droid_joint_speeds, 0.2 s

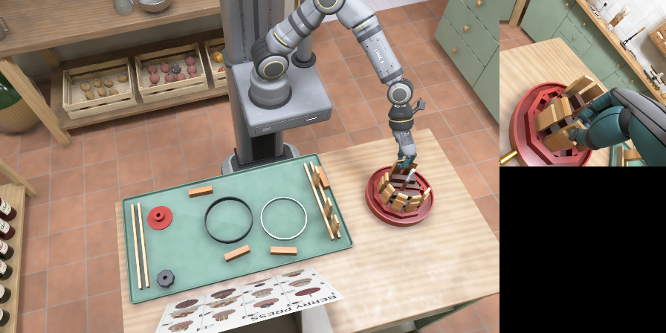R joints -88 35 -50 106 -8 25 59, 436 301 122, 1 -1 -100, 100 -4 1, 3, tips 13 33 105, 18 49 106, 4 49 105. Torso joints 586. Base. Camera 942 -228 1128, -51 8 -85, 24 97 -5

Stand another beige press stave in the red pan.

[0.00, 0.01, 0.01, 0.00, 0.00, -0.01, 0.01, 1.00, 0.000, 0.000, 0.000, 0.000, 0.000, 0.000, 0.000, 0.000, 0.000, 0.000, 0.000, 0.000, 0.00]
